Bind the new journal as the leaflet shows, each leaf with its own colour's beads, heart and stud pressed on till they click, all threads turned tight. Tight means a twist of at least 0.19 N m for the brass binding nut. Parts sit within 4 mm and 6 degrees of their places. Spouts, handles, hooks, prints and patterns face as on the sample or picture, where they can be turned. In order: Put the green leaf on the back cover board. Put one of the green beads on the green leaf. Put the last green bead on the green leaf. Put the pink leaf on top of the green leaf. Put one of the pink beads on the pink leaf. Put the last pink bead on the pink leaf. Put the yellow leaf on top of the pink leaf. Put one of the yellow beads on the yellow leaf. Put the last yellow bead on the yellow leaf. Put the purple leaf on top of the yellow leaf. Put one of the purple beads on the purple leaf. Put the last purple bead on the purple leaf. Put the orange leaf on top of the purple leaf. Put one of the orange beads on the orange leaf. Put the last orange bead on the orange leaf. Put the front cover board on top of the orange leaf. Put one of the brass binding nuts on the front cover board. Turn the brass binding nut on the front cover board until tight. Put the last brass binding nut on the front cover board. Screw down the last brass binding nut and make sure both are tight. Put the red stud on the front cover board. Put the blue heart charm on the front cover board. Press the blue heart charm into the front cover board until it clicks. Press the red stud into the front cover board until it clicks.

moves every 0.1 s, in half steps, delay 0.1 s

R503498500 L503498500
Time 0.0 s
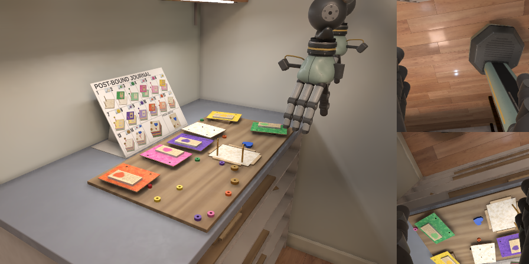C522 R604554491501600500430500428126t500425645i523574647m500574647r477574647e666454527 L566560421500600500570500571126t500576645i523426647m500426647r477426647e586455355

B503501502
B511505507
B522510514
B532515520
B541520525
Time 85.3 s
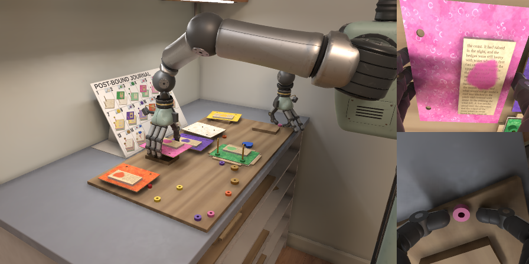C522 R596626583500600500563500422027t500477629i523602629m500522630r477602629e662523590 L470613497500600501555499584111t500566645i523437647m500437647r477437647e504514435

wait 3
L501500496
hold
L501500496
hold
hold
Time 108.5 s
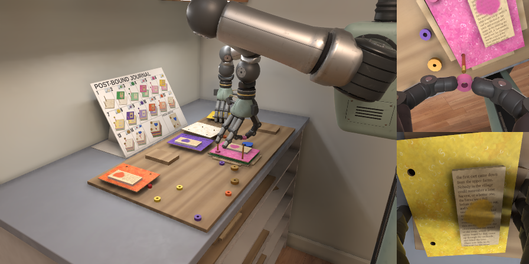C522 R532623607500600499468499405124t500428645i523571647m500570647r477570646e596523577 L538604489501600500588499548014t500519629i523409638m500487630r477407637e504504429

Ri500498500 L501516496
L501514499
L501514499
L501514499
L501516496
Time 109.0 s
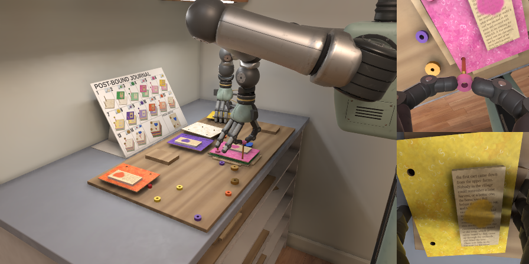C522 R532623607500600499468499405124t500428645i523570646m500570647r477570646e596523577 L538608489501600500588499548014t500519629i523409638m500487630r477407637e504506431

Ri500498501 L501520496
L500530497
L501538499
L501540499
L500538497
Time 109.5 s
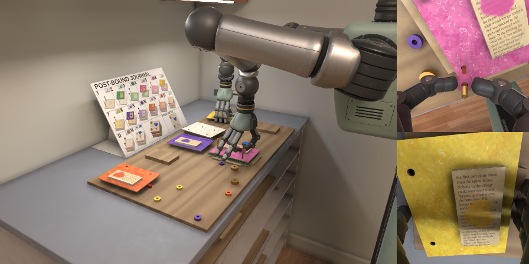C522 R532623607500600499468499405124t500428645i523570647m500570647r477570646e596523577 L538617489501600500588499548014t500519629i523409638m500487630r477407637e503512433

L500530497
L503518497
L503508497
hold
hold
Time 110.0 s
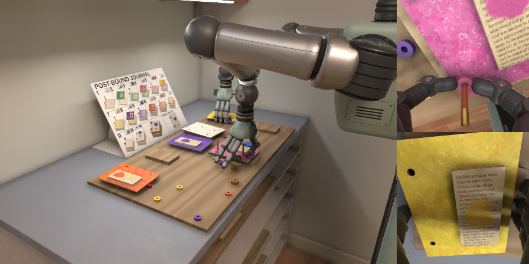C522 R532623607500600499468499405124t500428645i523570647m500570647r477570646e596523577 L538622488501600500588499548014t500519629i523409638m500487630r477407637e503516434

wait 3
L500498497
hold
hold
R500498494t500502500i500499500m500499499r500497500 L501498499500502500500t500499499m500502499r500497498
R500498492t500505500m500496499r500494500 Lt500499500m500501500r500499499
R500496489t500505500i500500501m500496500r500494500 Lt500501500m500499500r500499500
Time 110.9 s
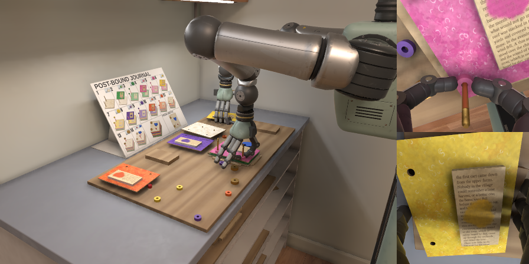C522 R532623606500600499468499405122t500429645i523570647m500569647r477569646e596523577 L538621488501600500588499547014t500519629i523409638m500487630r477407637e503516433

R499496490t500504500i500501500m500495500r500494500 L500496497
Rt500503500m500495500 L501486496t500501500m500499500r500501501
R500498494t500501500m500499500r500499500 L501472496t500502500m500499500r500501501
Rt500502502i500499501m500500501r500498501 L500450497t500504500m500497500
Rt500503502i500498501m500500501 L501434499t500503500i500498499m500496500r500498498
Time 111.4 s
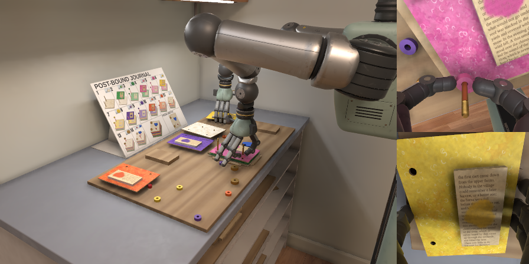C522 R531623605500600499468499405113t500433645i523570647m500564646r477563646e596523577 L538617488501600500588499547017t500520629i523409638m500485631r477408638e503512432

Rt500504502i500497501m500497501r500496501 L501438499t500501500i500493495m500496500r500494495e507456490
Rt500504501 L499450496i500492493r500495496
R503498497 L486466486500498500500t500499500i500493494
R503496497 L469480472500496500500i500494495r500490492
R501490496 L448494453500488500500
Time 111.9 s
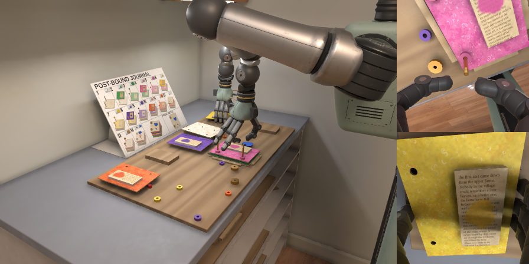C522 R531622605500600499468499405112t500434646i523568648m500563647r477563647e596523577 L536604487501600500588499548023t500522629i523401632m500481631r477406636e503503425

R501484496 L429506438500482500500r500493494
R501476496 L420514430500480500500i500499499
R501470496 L418516429500482500500r500498498
R503466497 L418516429500482500500
R504466499 L420518430499482501500e497510421
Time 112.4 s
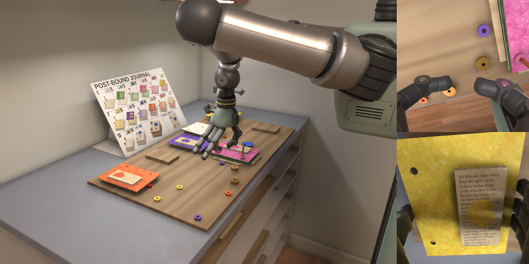C522 R531616605500600499468499405112t500434646i523568648m500563647r477563647e597519577 L514607468502600501578498563023t500521629i523398629m500481631r477400631e499507401

R503476500 L418518432500482503500r500497497
R501490499 L418516432500482503500
L420518430500482500500
L418518429500482500500
L418516432499482501500
